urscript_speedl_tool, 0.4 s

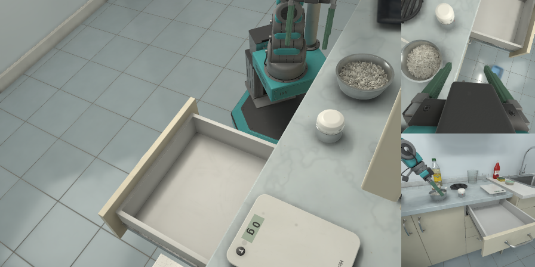R 181 633 758, -16 88 -44, -94 0 33, 80. Camera 1602, -11 78 61, 99 14 0

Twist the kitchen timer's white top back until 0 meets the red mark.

speedl(in_tool([0.152, -0.175, 0.116, -0.47, 0.46, 0.66]), a=5)
rq_move(0)
